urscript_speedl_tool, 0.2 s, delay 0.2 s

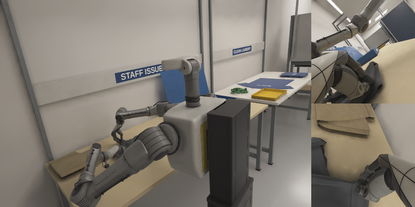R -350 713 1424, 31 95 -2, -95 31 6, 0, tips 18 46 132, 25 62 135, 6 62 135, -11 61 131. L -277 708 1180, 44 76 47, -53 64 -56, 1, tips 18 -44 133, 24 -61 135, 7 -63 136, -11 -60 131. Base. Camera 1549, -3 29 96, 99 11 0

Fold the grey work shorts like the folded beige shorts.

speedl(in_tool([0.000, 0.009, -0.004, 0.00, 0.00, 0.00]), a=5) # right
rq_move(212) # right
set_thumb([0.000, 0.000, 0.000]) # right
set_index([0.000, 0.005, -0.001]) # right
set_middle([-0.003, 0.012, -0.001]) # right
set_ring([0.000, 0.013, 0.000]) # right
speedl(in_tool([-0.002, -0.003, -0.004, 0.00, 0.00, 0.00]), a=5) # left
rq_move(217) # left
set_thumb([-0.001, 0.005, -0.001]) # left
set_index([-0.001, -0.005, 0.000]) # left
set_middle([0.000, -0.005, 0.002]) # left
set_ring([0.000, -0.010, 0.000]) # left
set_base([0.000, 0.000, 0.00])
